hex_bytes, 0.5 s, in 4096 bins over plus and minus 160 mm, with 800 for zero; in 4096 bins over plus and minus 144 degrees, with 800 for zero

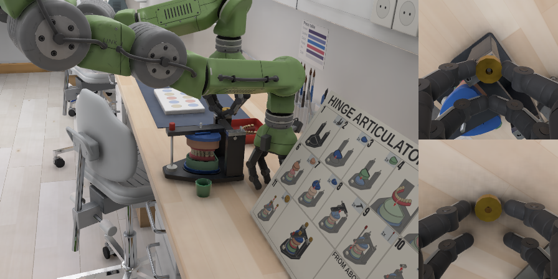R 162 528 943, 0 100 0, 75 0 -66, 30, tips 19 -23 147, 18 23 146, -18 23 146, -18 -24 147. L 53 404 1079, 0 100 0, 93 0 -38, 18, tips 19 17 147, 18 -17 147, -18 -5 142, -18 6 143. Base. Camera 1396, 2 41 91, 100 -4 0

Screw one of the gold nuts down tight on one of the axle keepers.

800800800800800800C1E8008008008008008008008008008008008008037BD8008017FF8F4F8C800800800800800800800800800800800800800800800
